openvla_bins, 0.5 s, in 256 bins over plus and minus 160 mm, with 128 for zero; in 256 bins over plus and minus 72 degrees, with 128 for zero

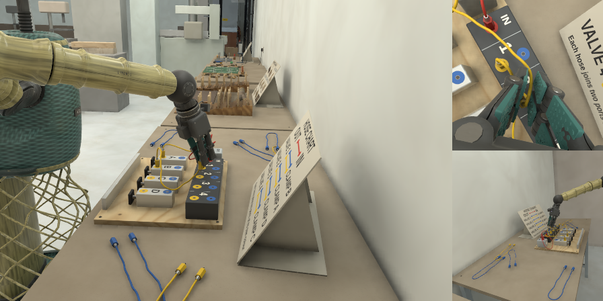R -62 16 1086, 25 79 55, 68 26 -68, 12. Base. Camera 501, 3 -94 -33

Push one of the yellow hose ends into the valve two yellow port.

126 131 127 129 128 127 16 128 128 128
